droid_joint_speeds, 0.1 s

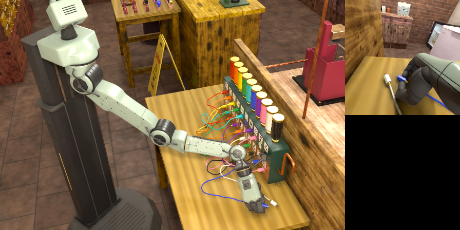R joints -22 46 41 -39 -63 103, 853 201 -3, 39 22 -90, 49 -87 0, 5, tips 23 38 128, 24 73 130, 8 52 89, -14 49 79. Torso joints 568. Base. Camera 1251 -811 1331, -52 60 -61, 78 62 -6

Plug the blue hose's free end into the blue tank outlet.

[0.00, 0.00, 0.00, 0.00, 0.00, 0.00, 0.97, 0.000, 0.000, 0.000, -0.001, 0.013, 0.005, 0.000, 0.000, 0.000, 0.000, 0.000, 0.000, 0.000, 0.000, 0.000, 0.00]
